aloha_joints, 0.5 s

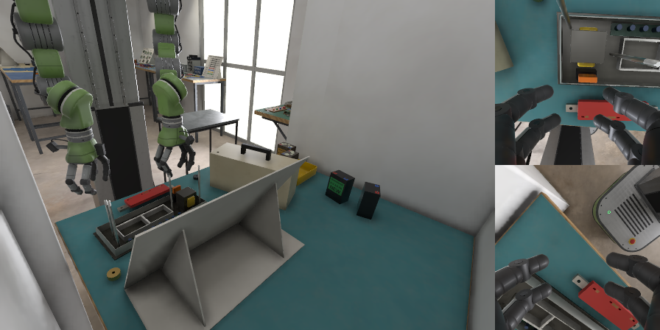R joints 4 -24 17 109 134 128 -9, 330 -218 91, -1 0 -100, -75 66 0, 60, tips 18 -37 138, 18 38 138, -18 38 139, -18 -38 139. L joints -29 -20 64 49 143 113 -93, 424 5 113, 1 0 -100, 8 -100 0, 55, tips 18 36 146, 18 -35 146, -18 -27 145, -18 27 146. Torso joints 834. Base. Camera 1060 -357 494, -59 67 -45, 72 69 7
[-0.512, -0.355, 1.125, 0.849, 2.496, 1.968, -1.627, 0.43, 0.018, 0.036, 0.146, 0.018, -0.035, 0.146, -0.018, -0.027, 0.145, -0.018, 0.027, 0.146, 0.078, -0.423, 0.292, 1.910, 2.341, 2.234, -0.156, 0.47, 0.018, -0.037, 0.138, 0.018, 0.038, 0.138, -0.018, 0.038, 0.139, -0.018, -0.038, 0.139, 0.834, 0.000, 0.000, 0.000]

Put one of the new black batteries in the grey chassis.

[-0.416, -0.513, 1.373, 0.909, 2.357, 2.208, -1.860, 0.76, 0.018, 0.056, 0.147, 0.018, -0.056, 0.147, -0.018, -0.056, 0.146, -0.018, 0.055, 0.147, 0.078, -0.421, 0.292, 1.909, 2.341, 2.234, -0.155, 0.47, 0.018, -0.037, 0.138, 0.018, 0.038, 0.138, -0.018, 0.038, 0.139, -0.018, -0.038, 0.139, 0.834, 0.000, 0.000, 0.000]
